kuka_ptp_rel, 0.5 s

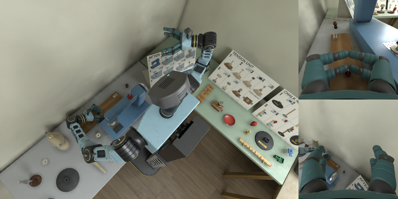R joints 12 61 66 142 -65 89 -79, 304 -266 574, 78 56 -28, 61 -79 10, 112, tips 19 -66 131, 19 66 131, -19 66 131, -19 -66 131. L joints 26 31 -36 57 113 -86 -21, 432 139 44, -20 -92 -34, -98 21 0, 0, tips 19 7 109, 19 -7 109, -19 -7 108, -19 8 108. Torso joints 766. Base. Camera -2 308 1290, 18 -35 -92, -73 -68 12

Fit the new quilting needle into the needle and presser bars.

L: PTP_REL {A1 -0.59, A2 1.08, A3 0.48, A4 2.81, A5 0.28, A6 0.29, A7 1.81}
L: SET_middle({middle_x 0.0, middle_y 1.0, middle_z 0.2})
L: SET_ring({ring_x 0.0, ring_y -0.9, ring_z -0.1})
